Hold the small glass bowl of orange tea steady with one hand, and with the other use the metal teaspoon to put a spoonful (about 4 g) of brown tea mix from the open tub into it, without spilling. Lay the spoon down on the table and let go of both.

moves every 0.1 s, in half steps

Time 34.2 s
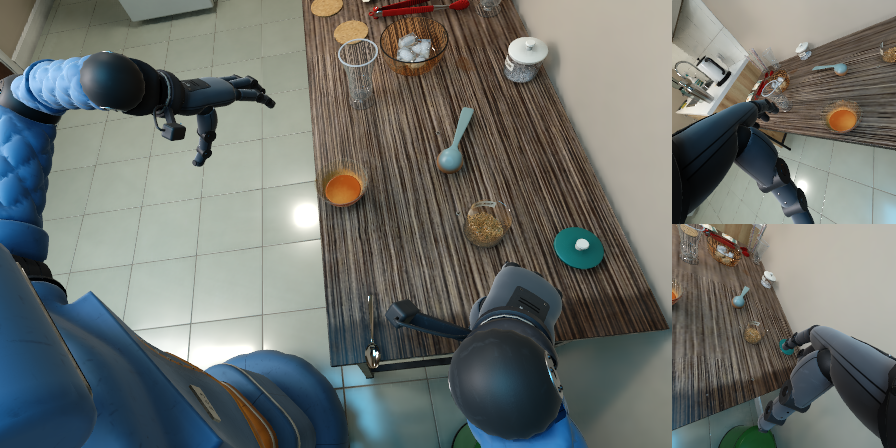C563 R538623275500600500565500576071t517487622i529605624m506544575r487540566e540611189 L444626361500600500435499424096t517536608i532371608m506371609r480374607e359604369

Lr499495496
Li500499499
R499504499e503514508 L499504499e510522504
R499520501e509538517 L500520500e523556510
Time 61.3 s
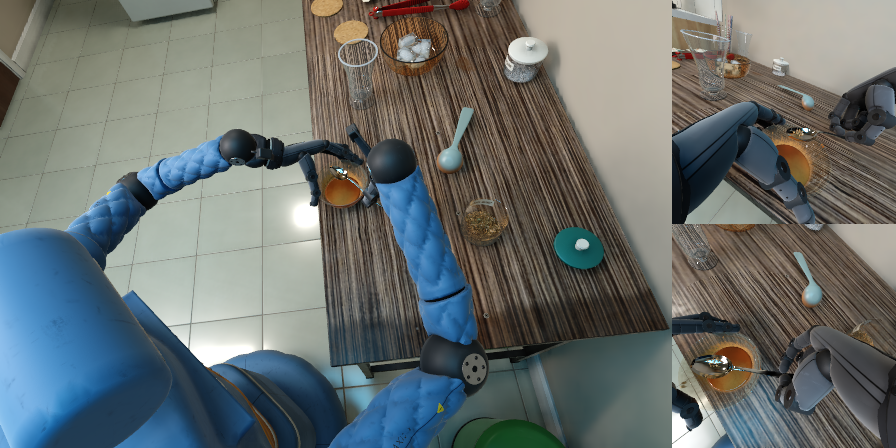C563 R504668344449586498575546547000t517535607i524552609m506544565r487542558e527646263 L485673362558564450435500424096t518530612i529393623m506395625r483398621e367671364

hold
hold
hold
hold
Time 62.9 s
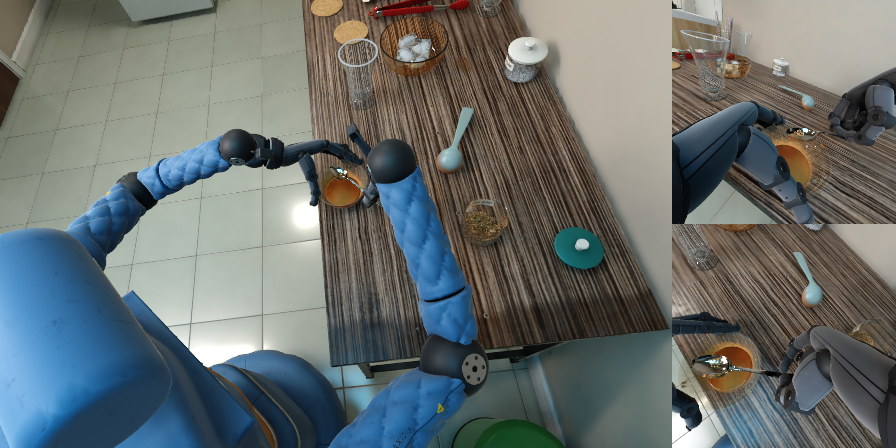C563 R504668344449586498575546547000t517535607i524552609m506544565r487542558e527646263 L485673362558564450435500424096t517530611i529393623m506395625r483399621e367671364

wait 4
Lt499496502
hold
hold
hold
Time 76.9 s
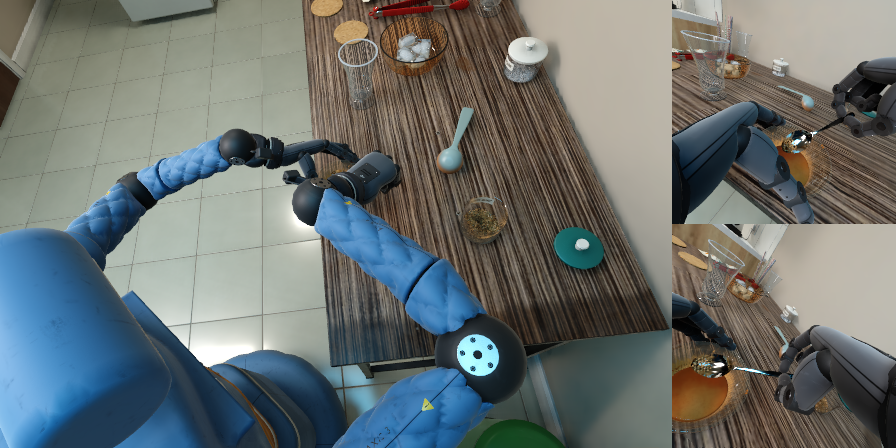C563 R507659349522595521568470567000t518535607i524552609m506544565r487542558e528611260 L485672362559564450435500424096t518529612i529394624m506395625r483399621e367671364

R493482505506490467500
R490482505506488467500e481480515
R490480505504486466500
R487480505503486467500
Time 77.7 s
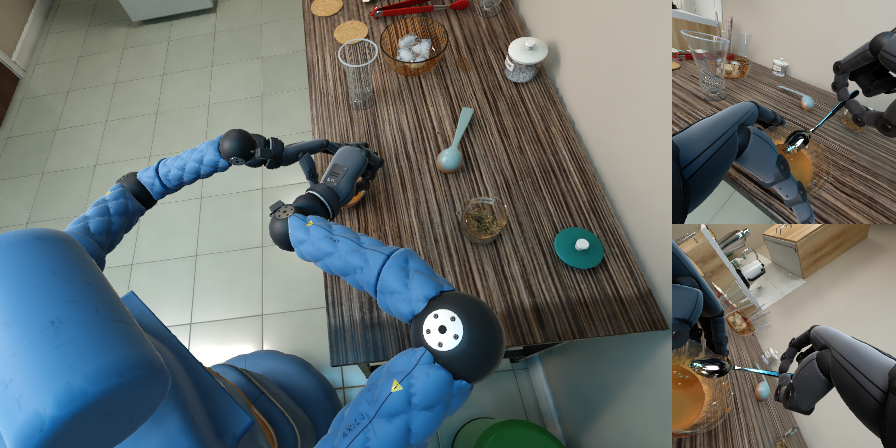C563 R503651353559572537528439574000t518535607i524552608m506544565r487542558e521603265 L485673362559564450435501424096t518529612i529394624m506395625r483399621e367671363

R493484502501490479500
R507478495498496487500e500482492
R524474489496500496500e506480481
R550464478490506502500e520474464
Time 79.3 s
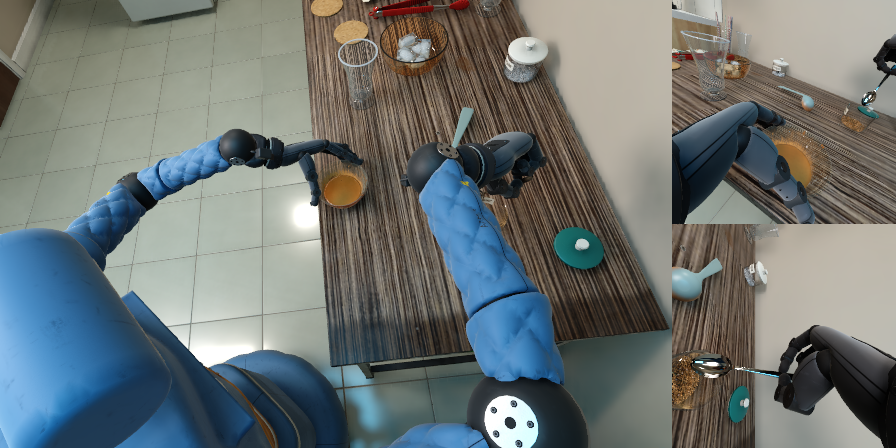C563 R568641332560576477555481582000t518535607i524552608m506544565r487542558e532595244 L485673362559564450435501424096t518529612i529394624m506395625r483399621e367671363

R567524478487512502500
R538516486492506500500
hold
hold
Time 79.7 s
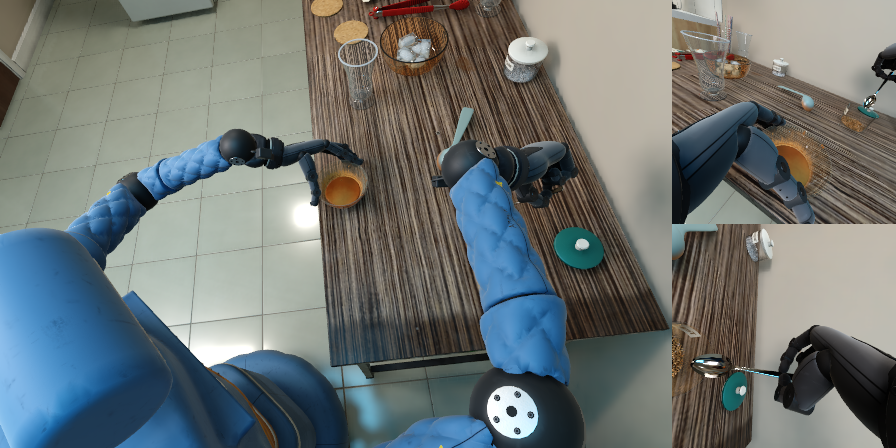C563 R577645329558575468559487579000t518535607i524552608m506544565r487542558e533599246 L485673362559564450435500424096t518529612i529394624m506395625r483399621e367671363

hold
hold
hold
Rt501505497i500498499
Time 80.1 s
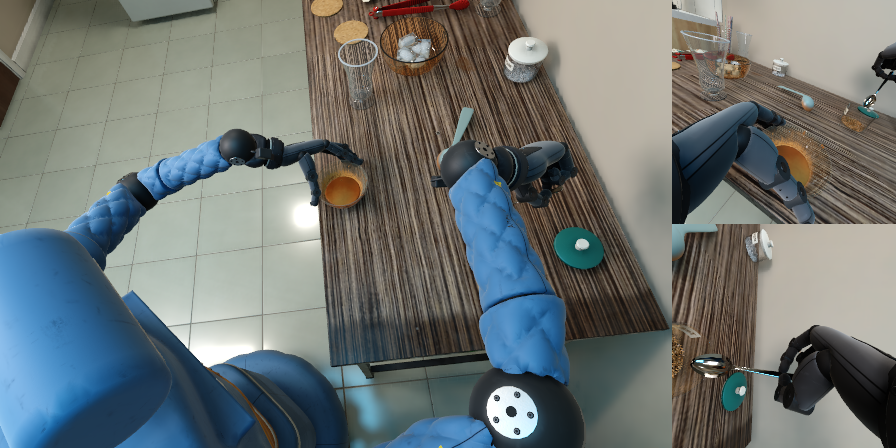C563 R577644329558575469559487579000t518535607i524552608m506544565r487542558e533599246 L485673362559564450435501424096t518529612i529394624m506395625r483399621e367671363

hold
R493512499498500490500
R485534502493500475500e490510529
R482542505490500472500e487516537
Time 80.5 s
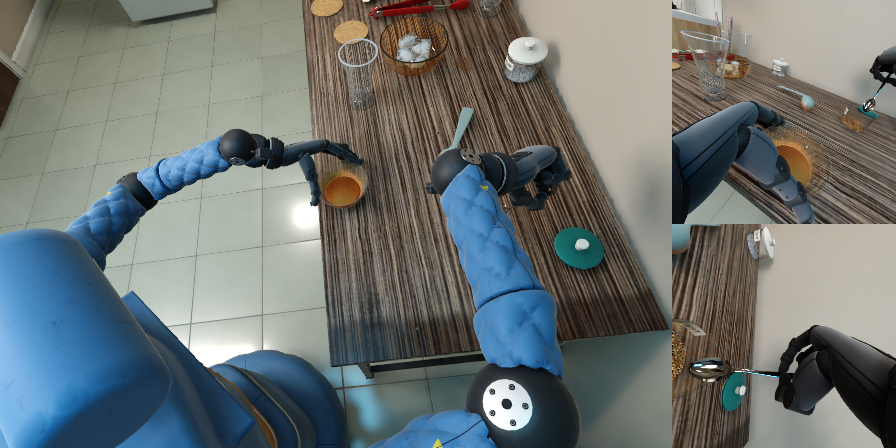C563 R576648329565568467558483580000t518536607i524552609m506544565r487542558e532599248 L485672362559564450435501424096t518529612i529394624m506395625r483399621e367671363

R485536505493500478500e491520530
R492530500495500487500
R497522497
R500516497501500501500e509526502
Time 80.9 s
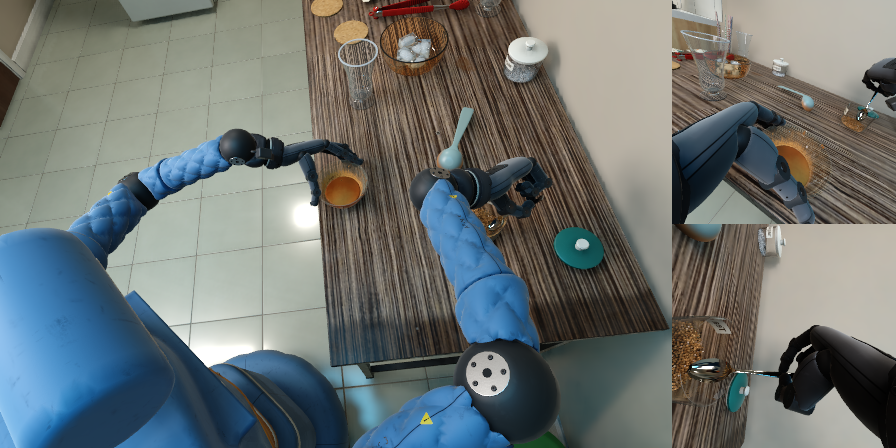C563 R574655330572560465556480581000t517536607i524552609m506544565r487542558e531602252 L485673362559564450435500424096t518529612i529394624m506395625r483399621e368671364

R503514497502500507500e513528495
R505510494502500513500
R505508494505500515500
R506506497505500518500 Lt497496502i500504501
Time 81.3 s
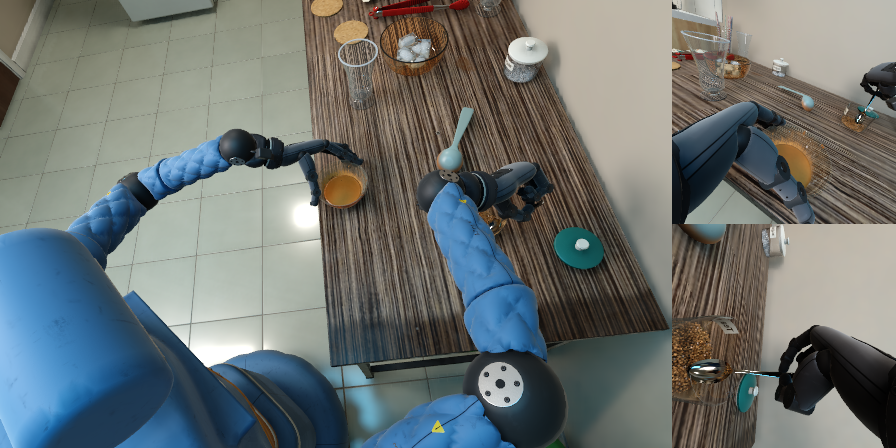C563 R575658329567566466557483580000t517536607i524552609m506544565r487542558e534606250 L485673362559564450435501424096t518529612i529394624m506395625r483399621e367671364

R506506497503500517500
R504506496503500517500
R503508497505500518500
R501508499505500518500
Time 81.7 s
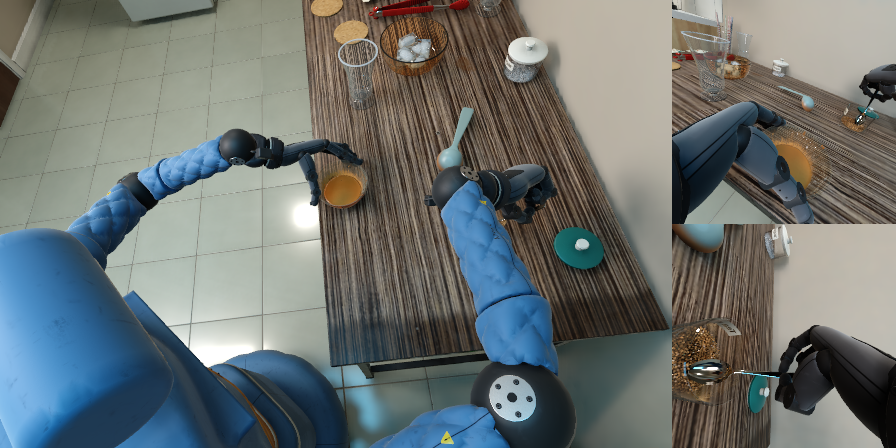C563 R576661329557576468559489580000t517536607i524552609m506544565r487542558e535607247 L485672362559564450435501424096t517529612i529395624m506395625r483399621e368671364

R500510497503500517500
R497510500505498515500
R494508500505500515500
R494508500503500514500t501503499i500496498
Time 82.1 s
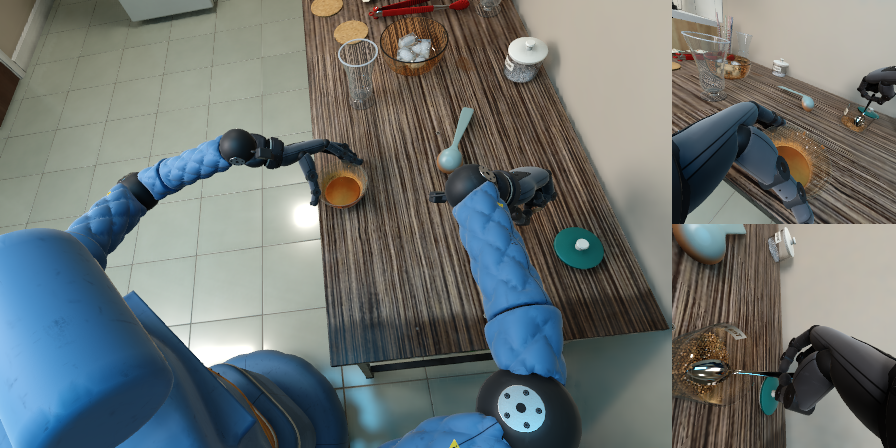C563 R575663329547583471560494580000t517536607i524552609m506544565r487542558e537609246 L485672362559564450435501424096t517529612i529395624m506395625r483399621e368671364

R494510500503500514500
R494510500503500514500
R494508500503500514500 Lt499495503i500502501
R497504500503500514500
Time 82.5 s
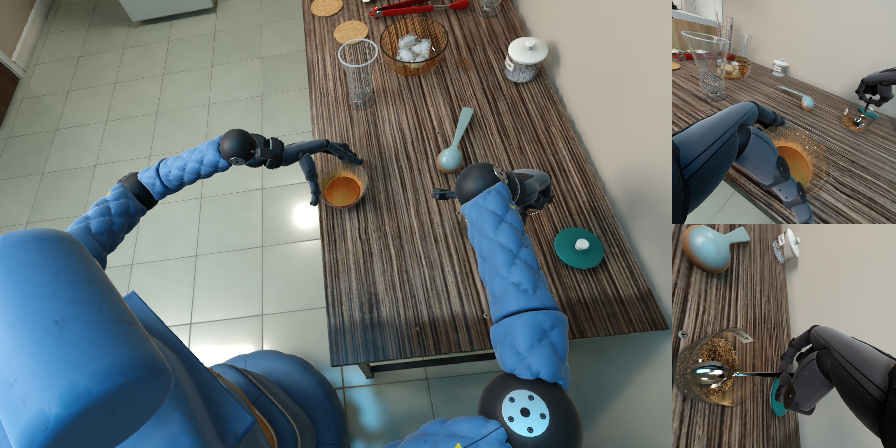C563 R574666330537589473561499579000t517536607i524551609m506544565r487542558e537611245 L485672362559564450435501424096t517529612i529395624m506395625r483399621e368671364

R501504499503500517500
R506504497503500517500
R508502497503500517500e499504504
R508500497503500517500e499506504
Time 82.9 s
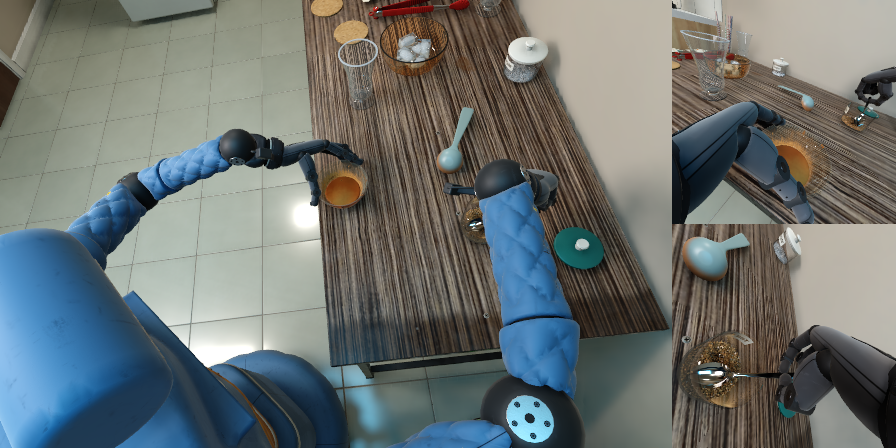C563 R575667330525593475561505579000t517536607i524551608m506544565r487542558e538612244 L485673362558564450435500424096t517529612i529394623m506395625r483399621e368671364

R507500495503500517500
R510502495506500520500
R508502497507500522500
R507504495505500524500
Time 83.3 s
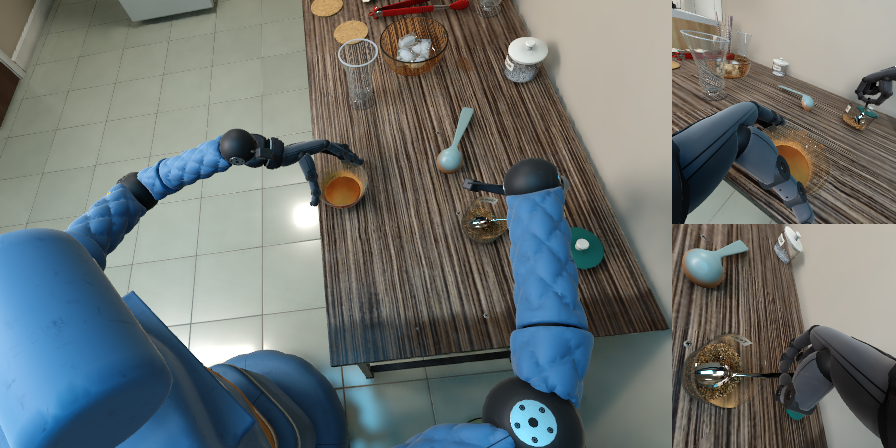C563 R576668330511597478559512580000t517536607i524551608m506544565r487542558e539615244 L485673362558564450435500424096t518529612i529394623m506395625r483399621e367671364

R507504495507500525500
R510504495508500529500
R510502495506500532500 Lt499497502i500505502
R510498495506500532500
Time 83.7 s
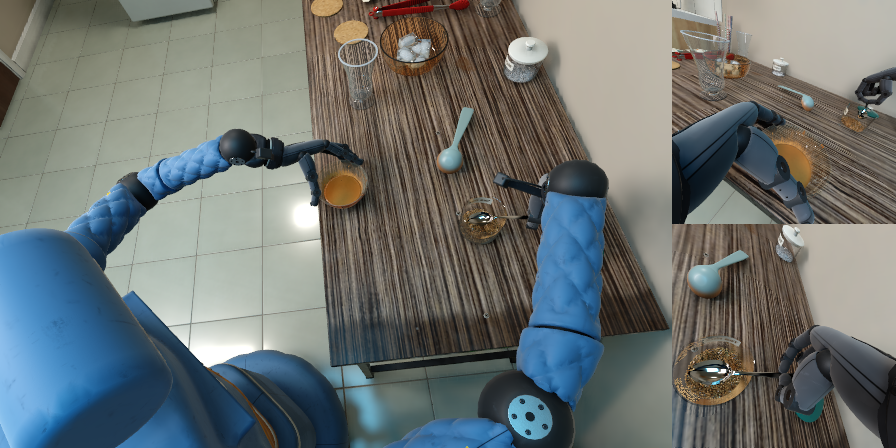C563 R578669329492598482556519580000t517536607i524551608m506544565r487542558e538619247 L485673362558564450435500424096t518529612i529394623m506395625r483399621e367671364

R514492494508502532500
R510486490508508529500
R499484483507516525500
R484482485505520518500
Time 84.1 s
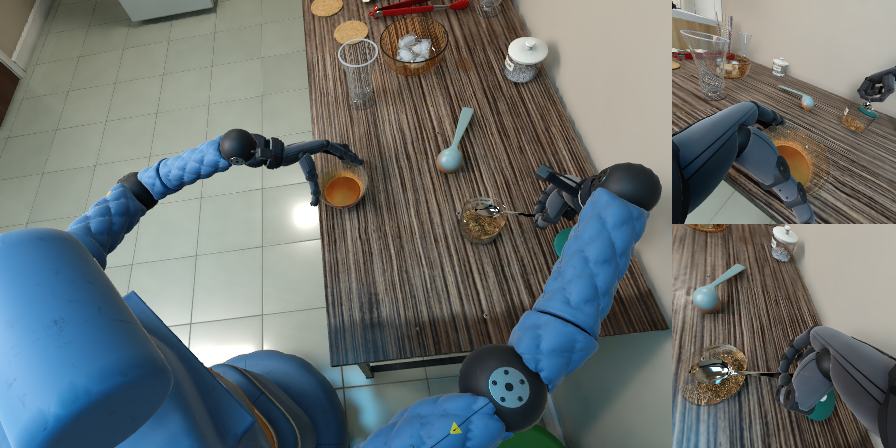C563 R579667328465593489555529578000t517536607i524551608m506544565r487542558e535621253 L485673362558564450435500424096t518529612i529394624m506395625r483399621e368671364

R466482493505518513500
R449484502503514508500
R439486507503514506500e514488464
R433488511502514504500
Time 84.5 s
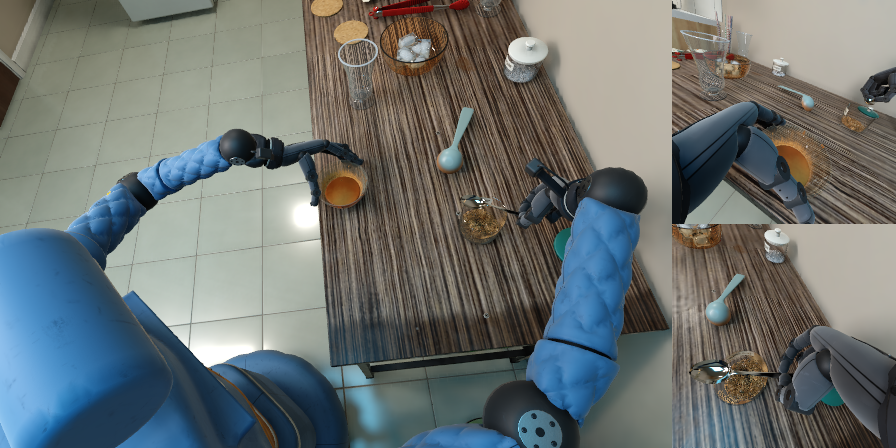C563 R569664329458591497562531572000t517536607i524551608m506544565r487542558e540620242 L485673362558564450435500424096t518529612i529394624m506395625r483399621e367671363

R427486511500512503500
R424490514500512500500
R421492517500512500500
R420494519500512500500
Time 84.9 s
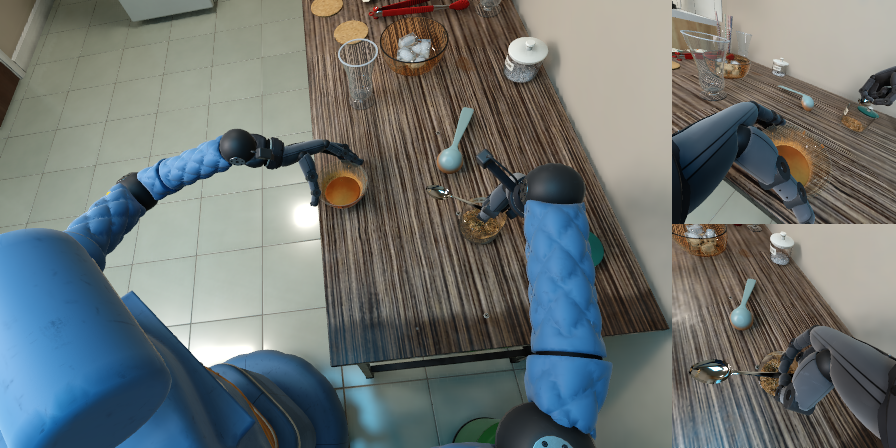C563 R553662332457590501568532566000t517536607i524551608m506544565r487542558e542617237 L485673362558564450435500424096t518529612i529394624m506395625r483399621e367671363

R419496520500512500500e493484513
R417500519501510501500e492484517
R419504517501510501500
R420510519499512501500
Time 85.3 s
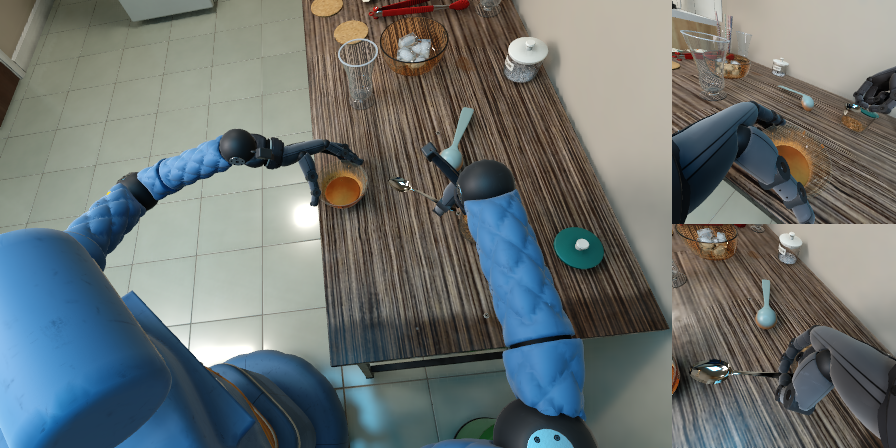C563 R535663336457590505574531560000t517536607i524551608m506544565r487542558e540613239 L485673362558564450435500424096t518529612i529394624m506395625r483399621e367671363

R419512520499512501500
R419514520500512500500
R420512519500512500500e480490539
R417508519500510500500
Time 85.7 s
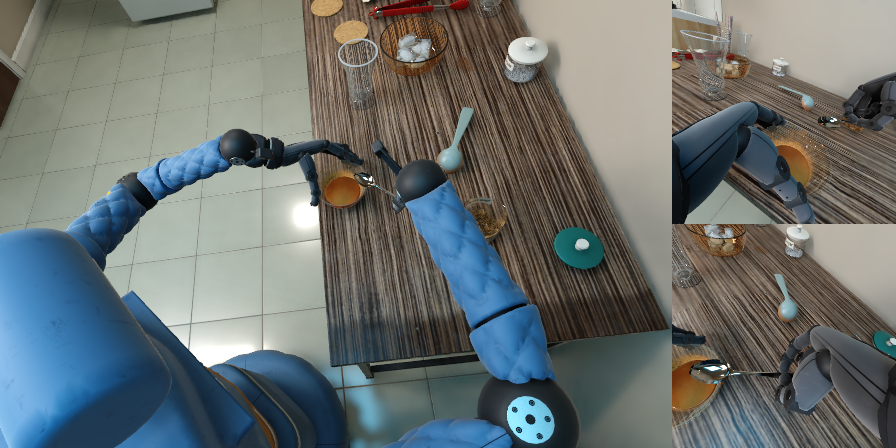C563 R517666341458590508579532552000t517536607i524551608m506544565r487542558e537611247 L485673362558564450435500424096t518529612i529394624m506395625r483399621e367671363

R414504519499510499500
R437502515499508499500
R473498505
hold
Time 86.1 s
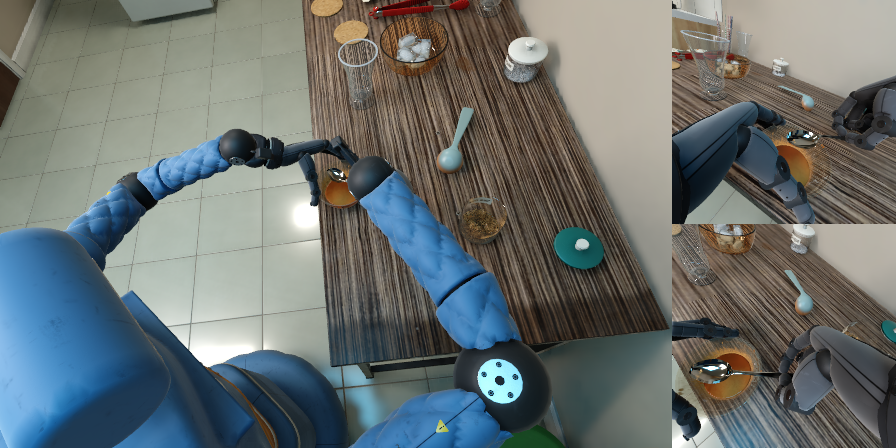C563 R504667344459591510582532547000t517536607i524551608m506544565r487542558e532610254 L485673362558564450435500424096t518529612i529394624m506395625r483399621e368671363

hold
hold
Lt498497501
hold
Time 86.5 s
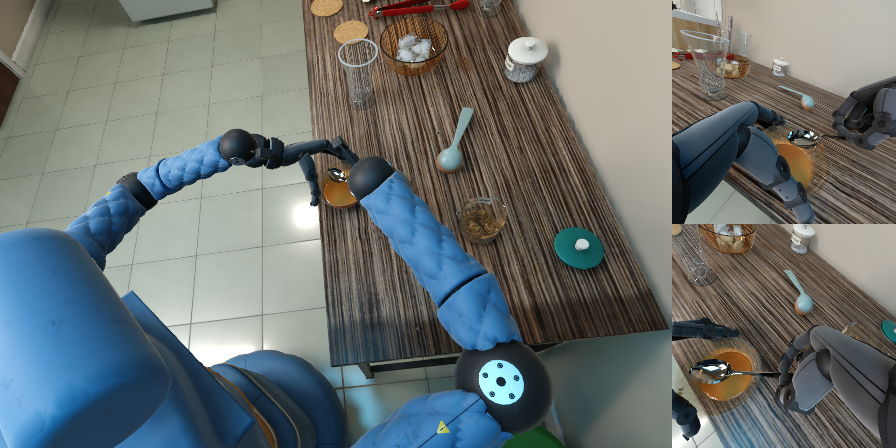C563 R504667344459591510582532548000t517536607i524551608m506544565r487542558e532610254 L485673362558564450435500424096t518529612i529394624m506395625r483399621e367671363

hold
hold
hold
hold
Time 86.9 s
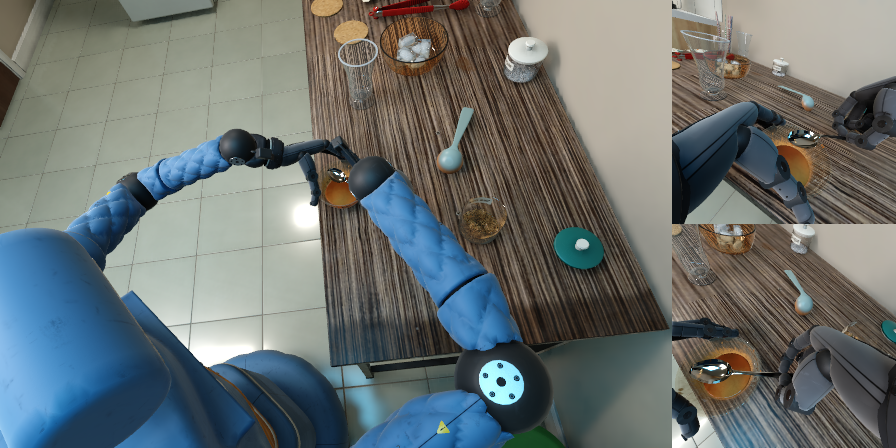C563 R504667344459591510582532548000t517536607i524551608m506544565r487542558e533610254 L485673362558564450435500424096t518529612i529394624m506395625r483399621e367671363

R536482482490504490500
R574466465479508481500e497470489
R586460457477508478500e497468486
R586462457477506478500e494470492
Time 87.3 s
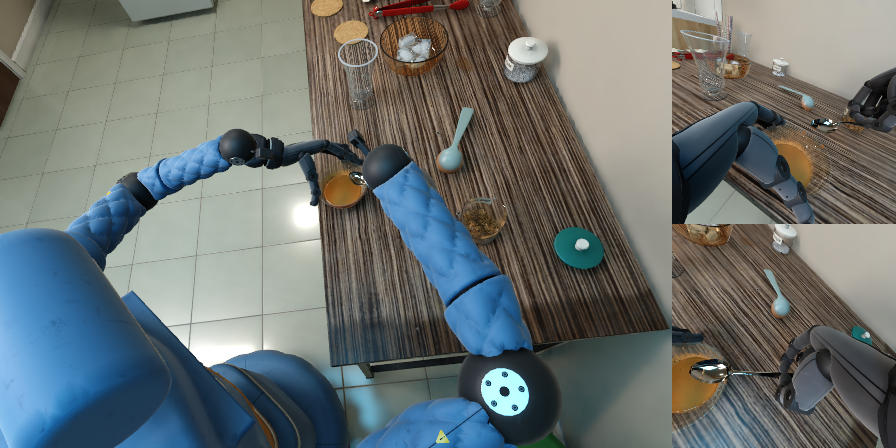C563 R517662338470595500587527540000t517536607i524551608m506544565r487542558e532604251 L485673362558564450435500424096t518529612i529394624m506395625r483399621e367671363

R585462458477506478500
R586462460477508478500
R586464460477508478500t500503499i500498499
R586466460475508477500
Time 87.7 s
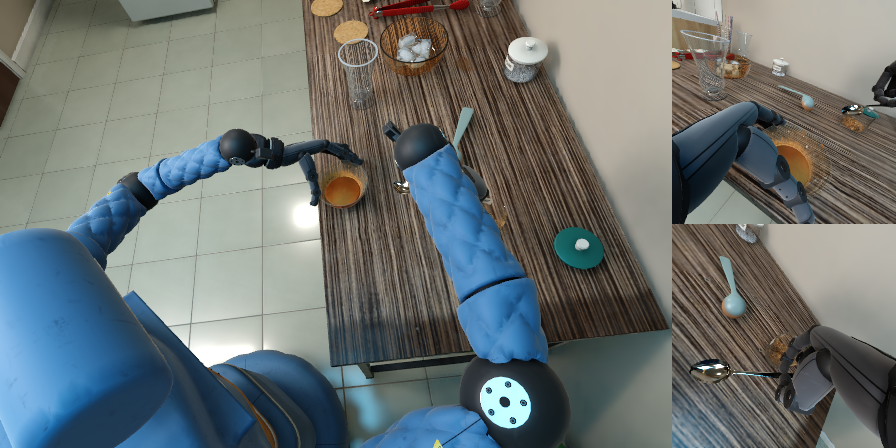C563 R538654329485598484593519531000t517536607i524551608m506544565r487542558e531599249 L485673362558564450435500424096t518529612i529394624m506395625r483399621e368671364

R585470461474508476500e486488515
R586476463474508476500e485492519
R588478464475508477500e488500522
R585482467475506477500e488506525
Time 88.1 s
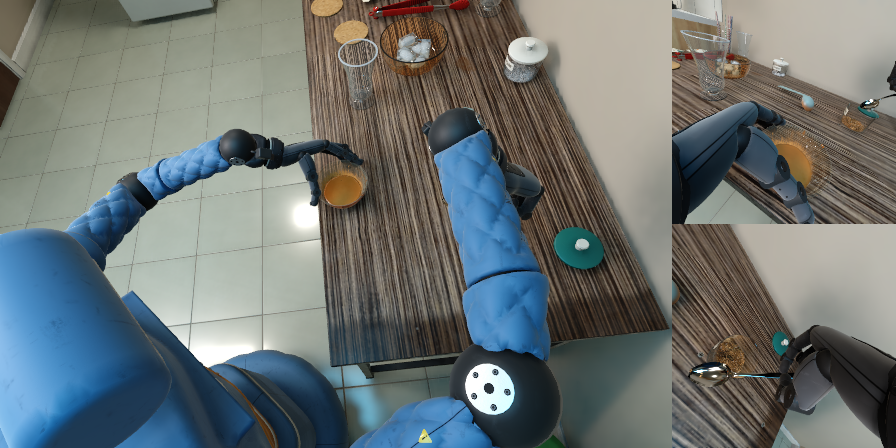C563 R558649320501594466597507522000t517536607i524551609m506544565r487542558e529597252 L485673362558564450435500424096t518529612i529394624m506395625r483399621e368671363

R579490470477506478500e488512525
R568498473479506481500
R540500483488504489500
hold
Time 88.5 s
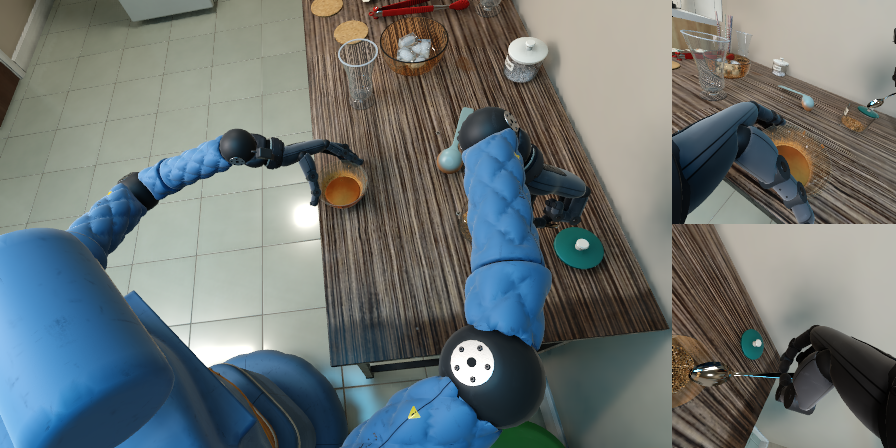C563 R573648315511587452598498518000t517536607i524551609m506544565r487542558e527599255 L485673362558564450435500424096t518529611i529394624m506395625r483399621e368671364

hold
hold
R500498497
hold
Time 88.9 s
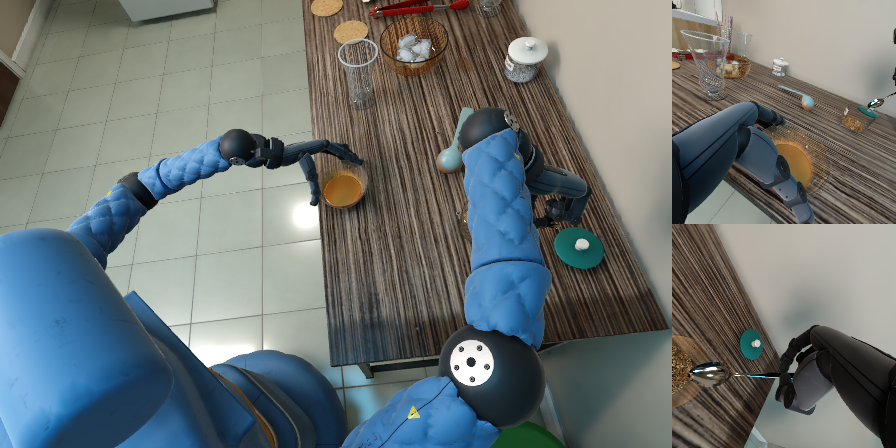C563 R573647315511587452598497518000t517536607i524551609m506544565r487542558e527599255 L485673362558564450435500424096t518529612i529394624m506395625r483399621e368671364

hold
hold
hold
hold
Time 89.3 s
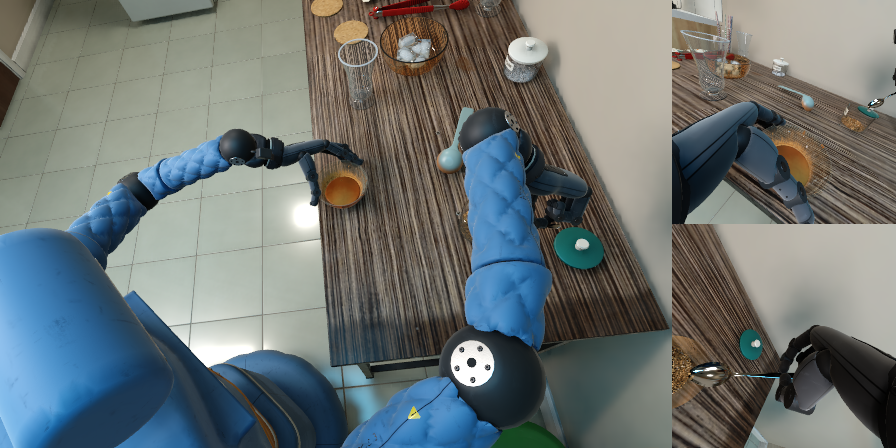C563 R573648315511587452598497518000t517536607i524551609m506544565r487542558e527599255 L485673362558564450435500424096t518529612i529394624m506395625r483399621e368671364

R492498506490506490500
R486498512481514482500
R482500516478516480500
R484504515477514478500
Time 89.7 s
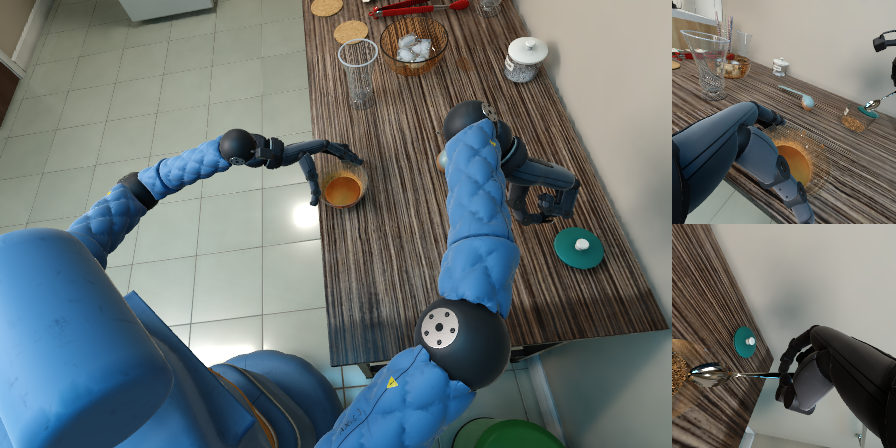C563 R571647317516580442599488511000t517536607i524551609m506544565r487542558e521603265 L485673362558564450435500424096t518529612i529394624m506395625r483399621e368671364

R485514519477508478500 Lt498496502i500504501
R488522522475504480500
R491526519478500485500
R492526512484498488500
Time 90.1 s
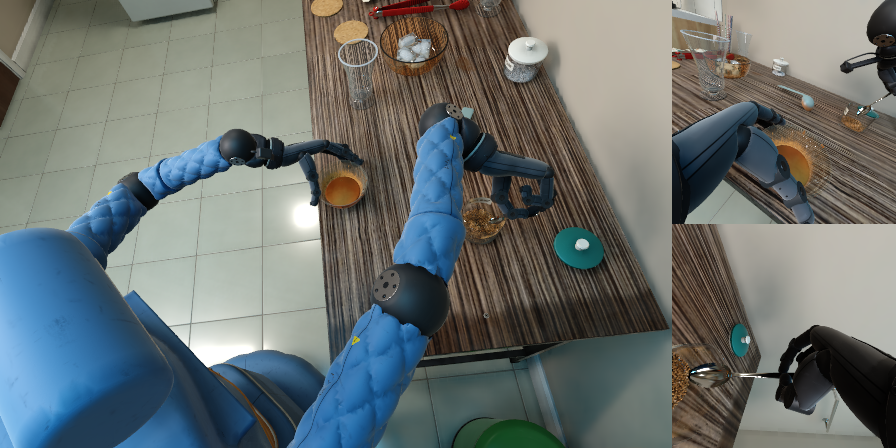C563 R569652322524565428597476510000t517536607i524551609m506544565r487542558e510615278 L485673362558564450435500424096t518529611i529394623m506395625r483399621e368671364

R497522500491500492500
R498520496
R501516493503500503500e500526503
R501512493507498504500e511514497
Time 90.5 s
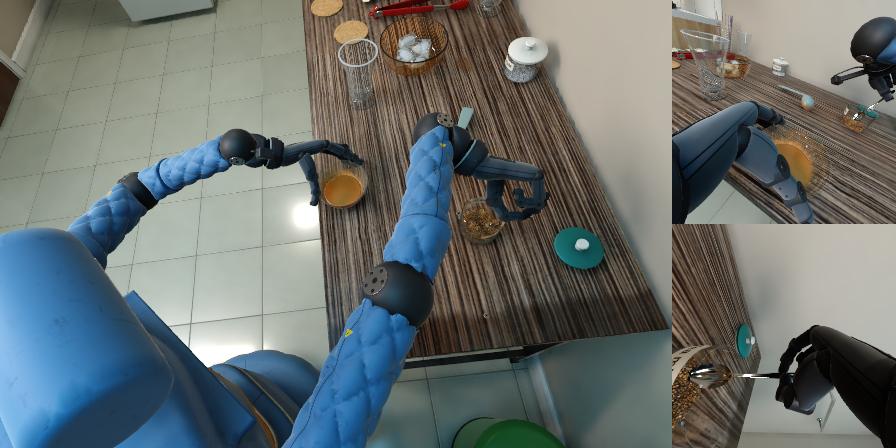C563 R569656323525562426596474511000t517536607i524551609m506544565r487542558e508621281 L485673362558564450435500424096t518529611i529394623m506395625r483399621e368671364

R504508490510500507500e515502490
R504508493513500509500
R504508493515500511500
R502504491516500509500t501504499i500496498
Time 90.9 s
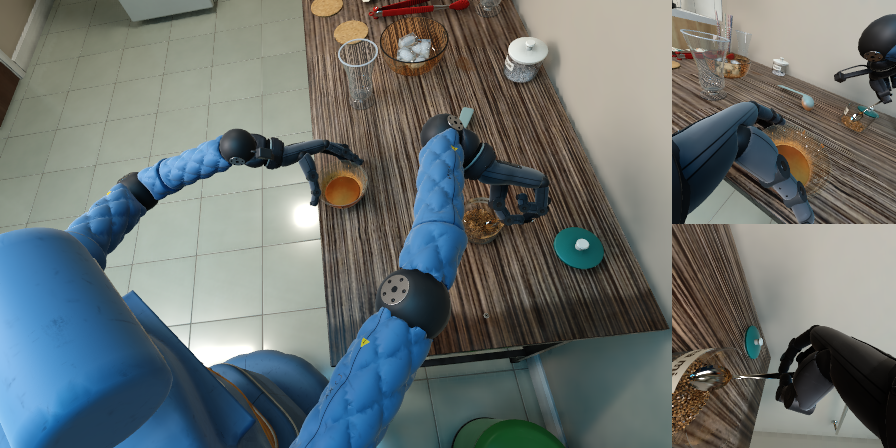C563 R570659322521570432597479509000t517536607i524551609m506544565r487542558e513619277 L485673362558564450435500424096t518529612i529394623m506395625r483399621e368671363

R502506491516500509500
R501508493515500511500
R500508494515500511500
R498508496513500509500
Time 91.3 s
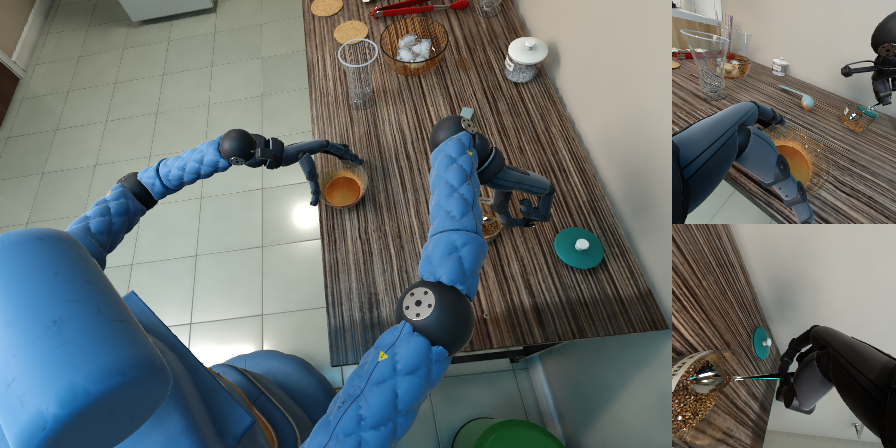C563 R570661322515579440599486507000t516537607i524551609m506544565r487542558e519616272 L485673362558564450435500424096t518529612i529394623m506395625r483399621e368671363

R497510497513500509500
R496510496513500509500
R494510497513500509500
R493510496513500509500
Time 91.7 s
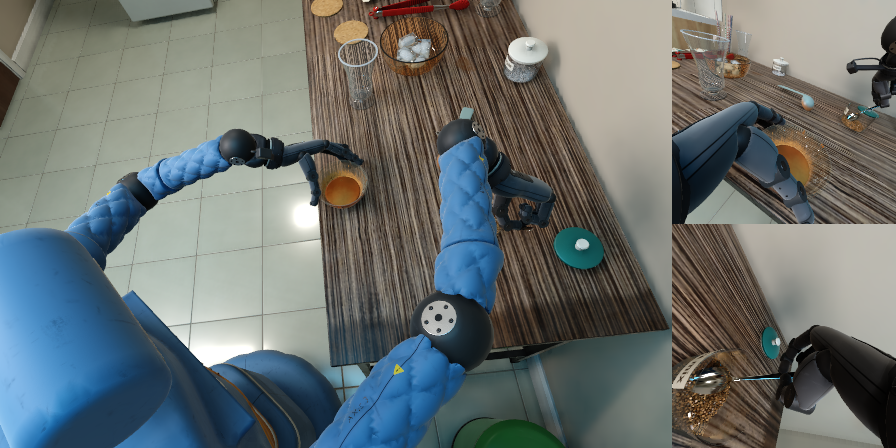C563 R570664322510585448600492506000t516537607i524551609m506544565r487542558e523615268 L485673362558564450435500424096t518529611i529394623m506395625r483399621e368671363

R491510498512500508500
R491508498510500507500
R494506497507500504500
hold
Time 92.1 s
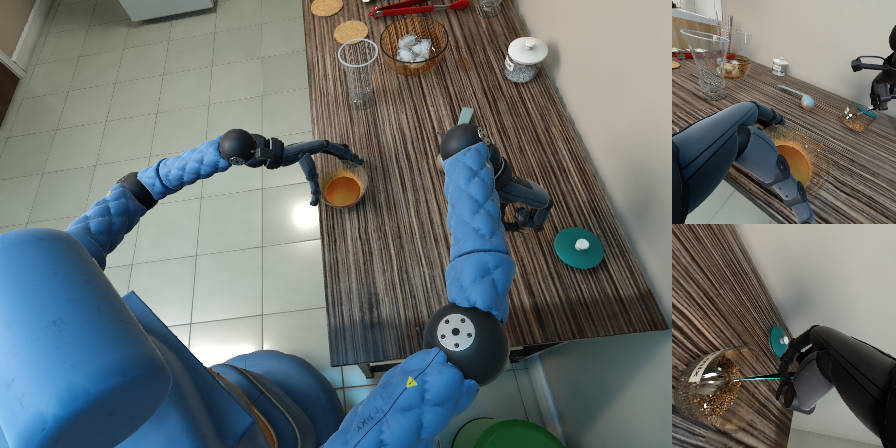C563 R568666322505589455600497506000t516537607i524551609m506544565r487542558e526615264 L485673362558564450435500424096t518529612i529394623m506395625r483399621e368671363

hold
hold
hold
hold
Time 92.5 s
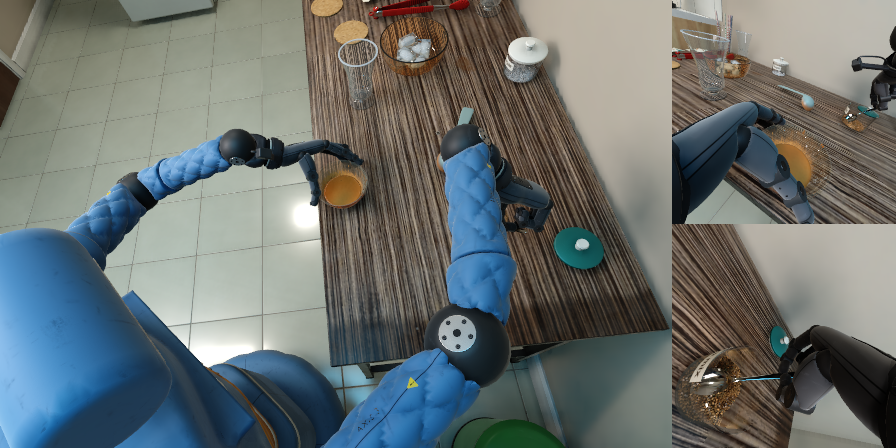C563 R568666322505589455600497505000t516537607i524551609m506544565r487542558e526615264 L485673362558564450435500424096t518529612i529394623m506395625r483399621e368671363

hold
hold
hold
hold
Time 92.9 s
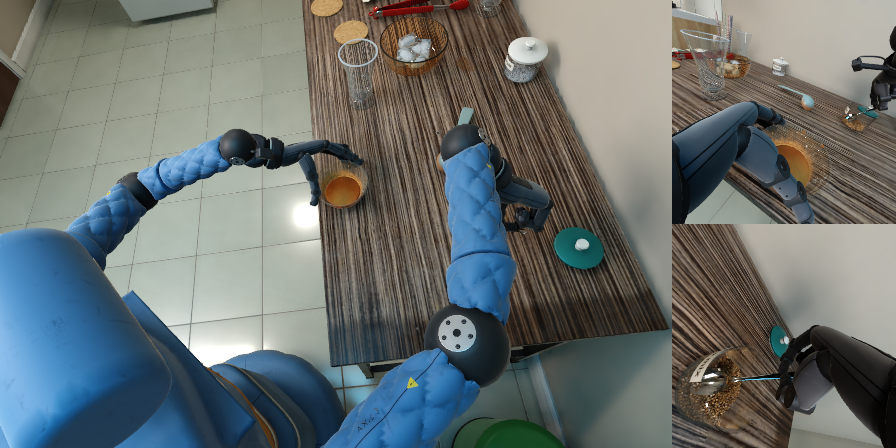C563 R568666322505589455600497505000t516537607i524551609m506544565r487542558e526615264 L485673362558564450435500424096t518529611i529394623m506395625r483399621e368671363

hold
hold
R498492496494498497500
R498486496490496493500m500500501r500500501
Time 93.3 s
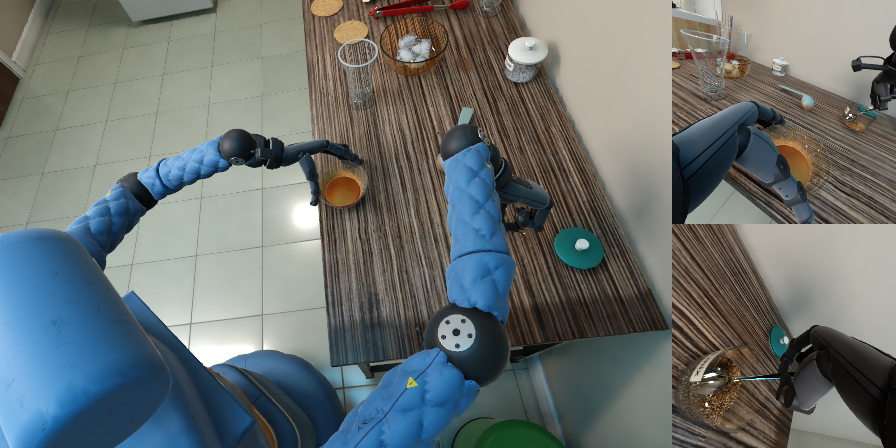C563 R568666322506588454600497506000t516537607i524551609m506544565r487542558e526615265 L485673362558564450435500424096t518529612i529394623m506395625r483399621e368671363

R500480497488494489500m500500503r500499502
R500480500488492489500r500499503
R500480500488488489500m500500503
R501478501488484486500
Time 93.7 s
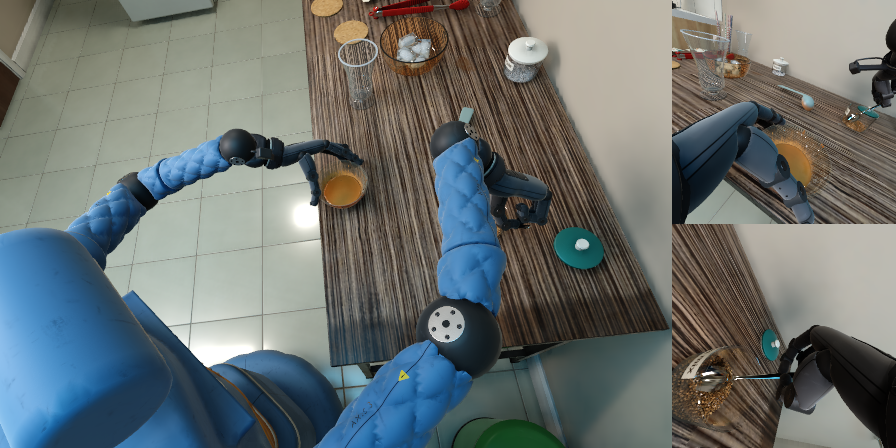C563 R569662322516583447599489513000t516537608i524551609m506544568r487541561e524613266 L485673362558564450435500424096t518529612i529394623m506395625r483399621e368671363

R500476503487480485500e490486507
R502478504485478484500
R503478506488476483500
R503482506490474485500
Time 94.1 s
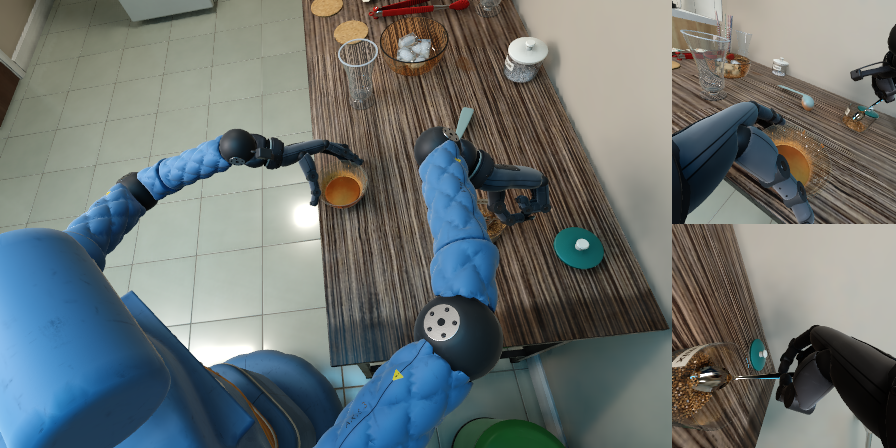C563 R570657324536574443593479531000t516537608i524551609m506544569r487541561e523609265 L485673362558564450435500424096t518529611i529394623m506395625r483399621e367671363

R503482506491472486500
R506484505494470486500
R509486505494470486500
R506486505494474489500
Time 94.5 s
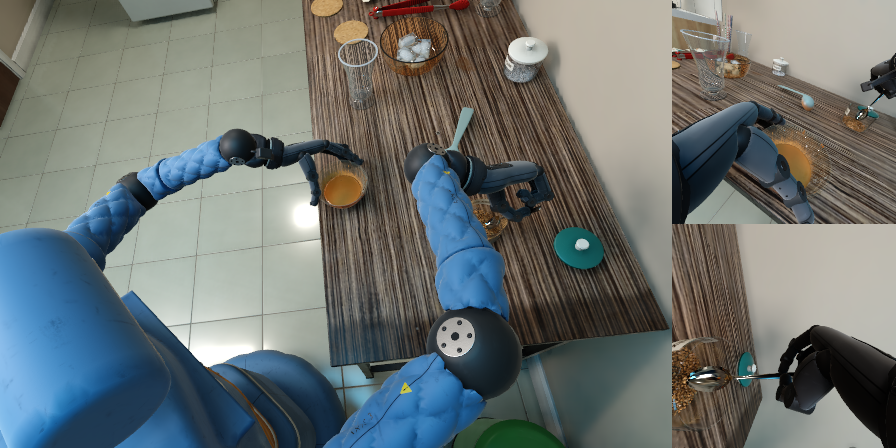C563 R572654326556566449580472553000t516537608i524551609m506544569r487541561e526605261 L485673362558564450435500424096t518529612i529394623m506395625r483399621e367671363

R501492501495484493500
hold
hold
hold
